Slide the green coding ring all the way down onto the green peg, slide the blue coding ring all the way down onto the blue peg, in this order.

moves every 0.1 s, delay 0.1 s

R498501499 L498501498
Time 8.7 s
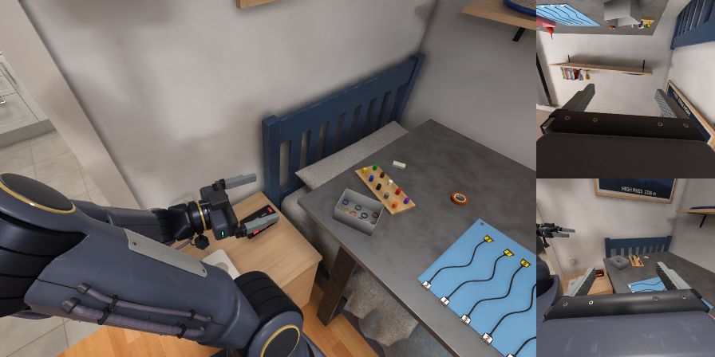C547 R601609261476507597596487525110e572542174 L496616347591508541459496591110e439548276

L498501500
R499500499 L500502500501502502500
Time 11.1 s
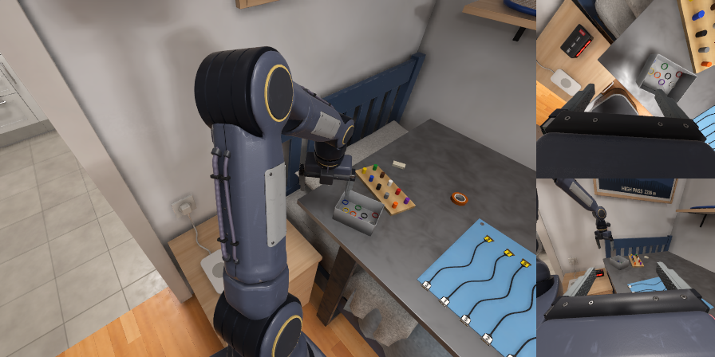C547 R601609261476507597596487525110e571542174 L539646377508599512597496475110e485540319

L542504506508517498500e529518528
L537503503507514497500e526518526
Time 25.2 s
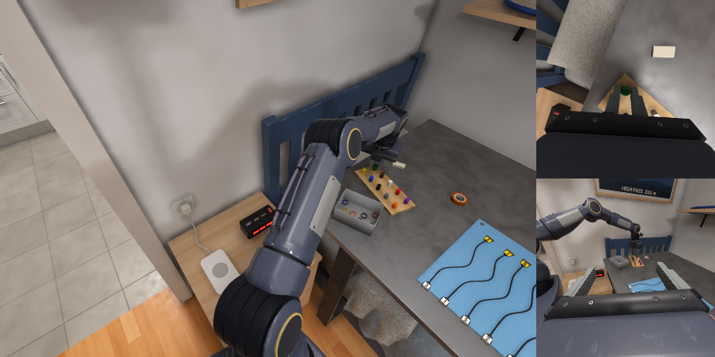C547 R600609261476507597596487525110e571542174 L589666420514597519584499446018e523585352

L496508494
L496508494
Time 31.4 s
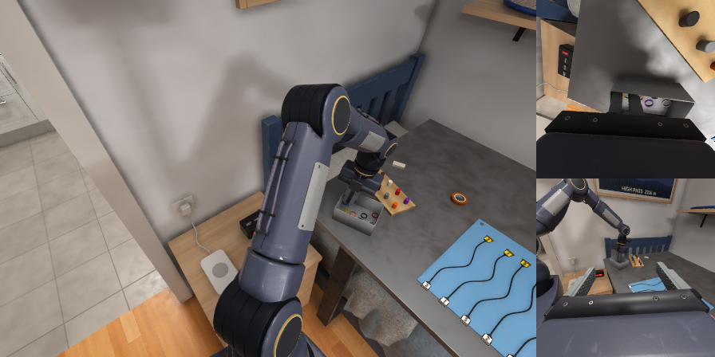C547 R600609262476507597596487525110e571542174 L558669383486599497584510446010e512563343

L498508499
L499505499
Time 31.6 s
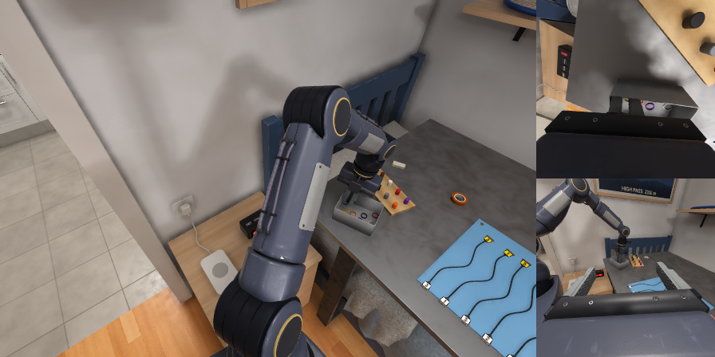C547 R600609262476507597596487525110e571542174 L558671384485599497584511446010e512564344

L501503497
L504501496
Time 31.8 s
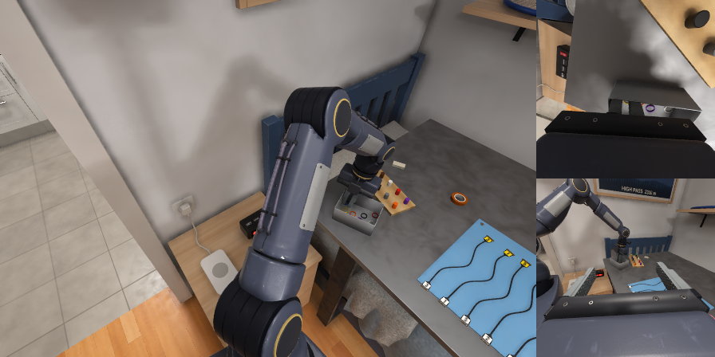C547 R600609262476507597596487525110e571542174 L558672384485599497584511446010e513565344

L505501495
L505501495
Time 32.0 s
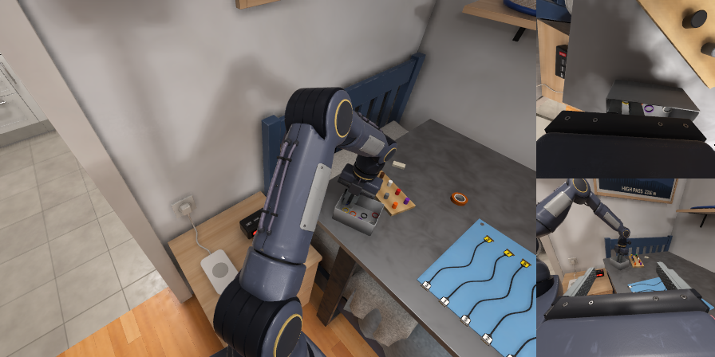C547 R600609262476507597596487525110e571542174 L559672383485599497584511446010e513565344

L505501494
L505501494
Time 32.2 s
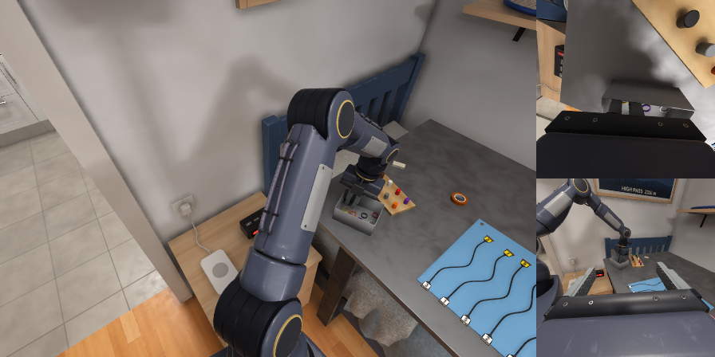C547 R601609262476507597596487525110e571542174 L560672382485599497584511446010e514565344

L505501494
L505501495
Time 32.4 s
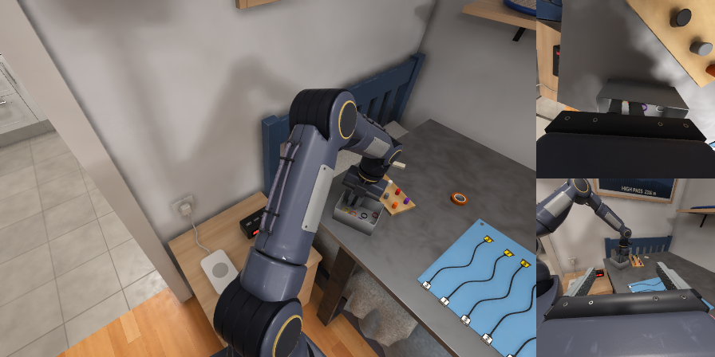C547 R601609262476507597596487525110e571542174 L562672381485599497584511446010e515565344

L503499497
L500495499500500499500
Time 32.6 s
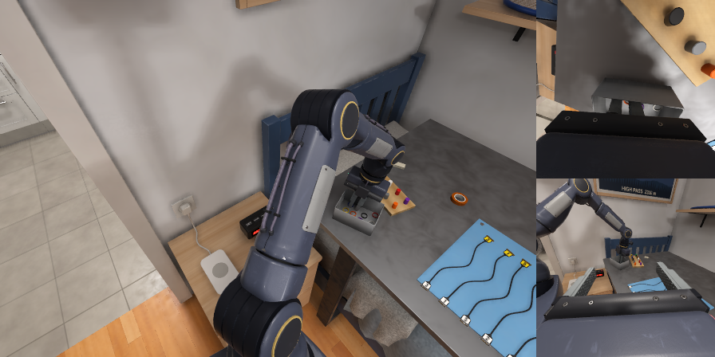C547 R601609262476507597596487525110e571542174 L563672380485599497584511446010e516565343

L496489502501500495500
L494485504502500491500
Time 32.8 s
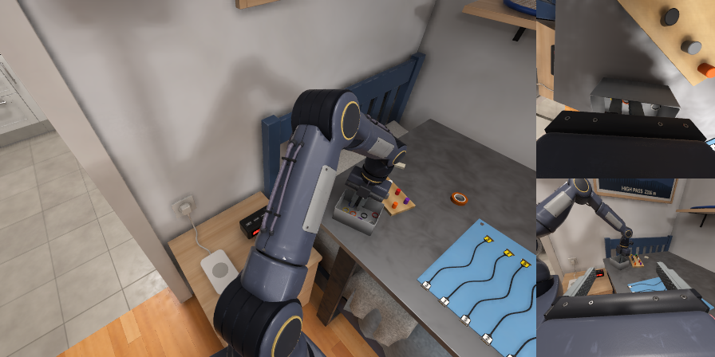C547 R600609262476507597596487525110e571542174 L563671380486599497584510446010e515564343

L494485504502500491500
L495488503502500492500
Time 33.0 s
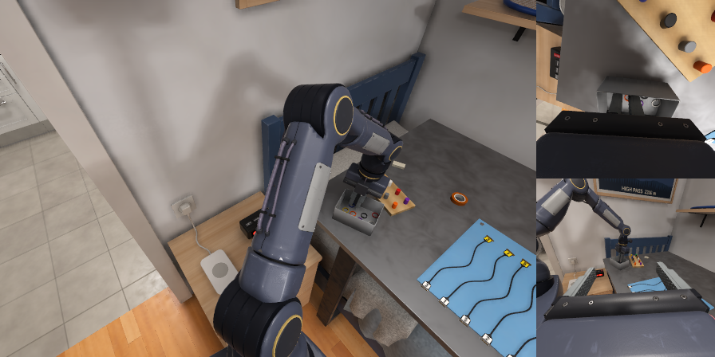C547 R600609262476507597596487525110e571542174 L562668381492600498584506446010e511561342

L496492502
L497496501500500498500
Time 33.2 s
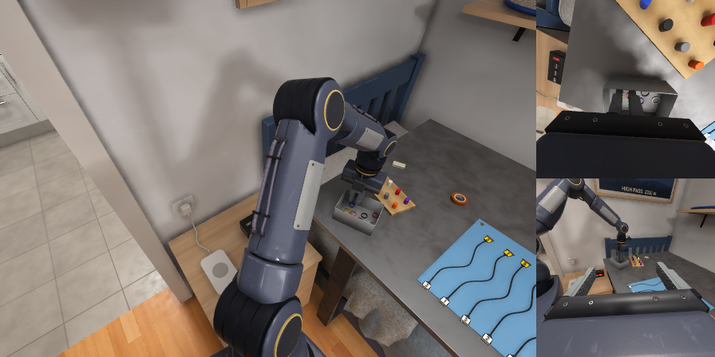C547 R600609262476507597596487525110e571542174 L562664382499600500584501446010e506558341

hold
L498500499
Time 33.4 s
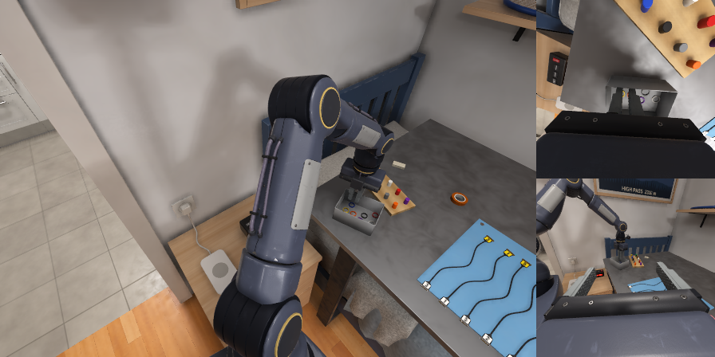C547 R601609262476507597596487525110e571542174 L562664383500600500584500446010e506558341

hold
hold
hold
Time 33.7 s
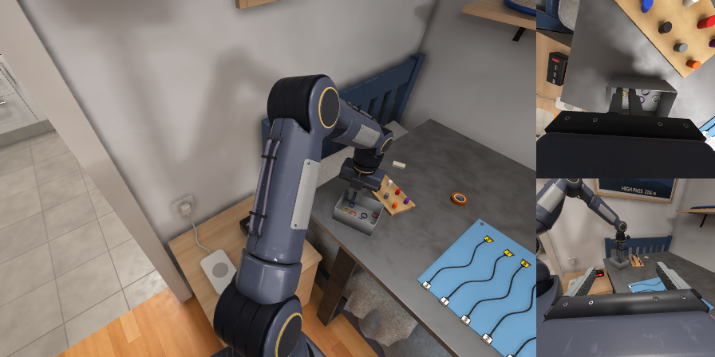C547 R601609262476507597596487525110e571542174 L561664383500600500584500446010e506558341

L498504499501500500515
L499508499
L499510499
